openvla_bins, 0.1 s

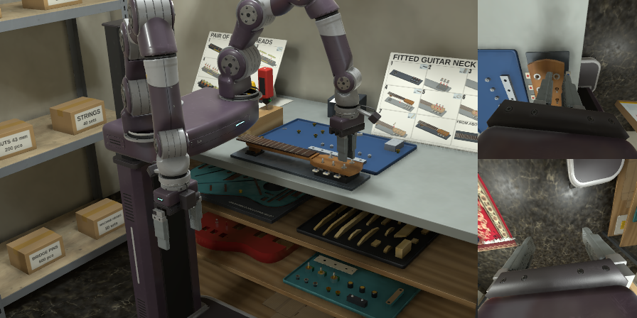R -133 170 1373, 5 92 39, 63 -33 70, 94. L 310 -10 1732, 5 92 39, -79 27 -55, 21. Base. Camera 767, -5 -92 -39

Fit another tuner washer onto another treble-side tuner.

128 128 128 128 128 128 255 127 123 139 128 128 128 50 128 128 128
